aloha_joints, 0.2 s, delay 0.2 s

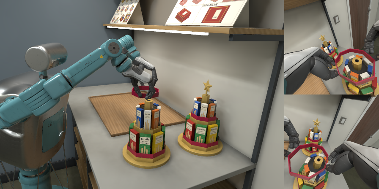R joints 134 27 -81 68 87 -82 59, 660 -128 304, 4 34 -94, 99 -14 -1, 14, tips 14 33 124, 21 62 125, 4 63 125. L joints 146 8 -103 60 101 -73 72, 654 7 304, 7 -33 -94, -98 -22 0, 18, tips 15 -30 125, 21 -63 125, 4 -63 126. Torso joints 161. Base. Camera 772 -906 568, -14 94 -32, 99 16 3
[2.540, 0.145, -1.794, 1.042, 1.760, -1.270, 1.253, 0.19, 0.015, -0.030, 0.125, 0.021, -0.063, 0.125, 0.004, -0.063, 0.126, 2.330, 0.471, -1.414, 1.191, 1.519, -1.435, 1.024, 0.15, 0.014, 0.033, 0.124, 0.021, 0.062, 0.125, 0.004, 0.063, 0.125, 0.161, 0.000, 0.000, 0.000]

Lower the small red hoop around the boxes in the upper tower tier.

[2.493, 0.011, -1.793, 0.857, 1.746, -1.280, 1.238, 0.19, 0.018, -0.030, 0.124, 0.021, -0.063, 0.125, 0.004, -0.064, 0.125, 2.292, 0.482, -1.399, 1.097, 1.522, -1.400, 0.884, 0.16, 0.015, 0.032, 0.125, 0.021, 0.062, 0.125, 0.004, 0.062, 0.125, 0.161, 0.000, 0.000, 0.000]
